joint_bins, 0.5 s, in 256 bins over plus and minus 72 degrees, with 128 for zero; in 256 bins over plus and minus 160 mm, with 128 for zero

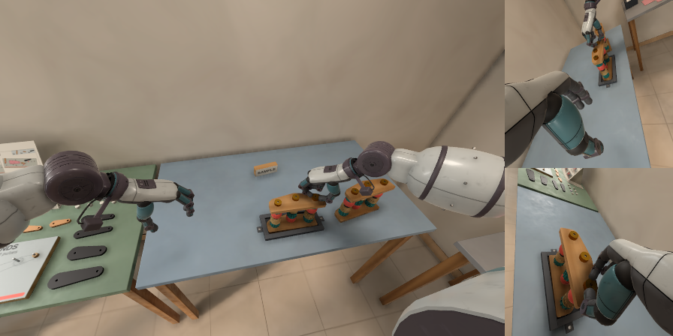R joints 16 79 -22 120 80 -45 -15, 505 -365 941, -1 0 -100, 71 71 -1, 7, tips 24 39 133, 27 79 135, 9 54 82. L joints 86 63 -86 128 81 -49 -6, 499 119 1028, -1 0 -100, -34 94 0, 79, tips 22 -8 153, 34 -107 155, 9 -108 155. Torso joints 545. Camera 138 -22 1528, 69 -19 -70, -27 -96 0

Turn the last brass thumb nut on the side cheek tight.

115 122 138 143 64 109 225 0 128 125 129 127 130 129 128 130 126 128 128 128 128 128 128 128 169 128 128 128 128 128 128 128 128 128 128
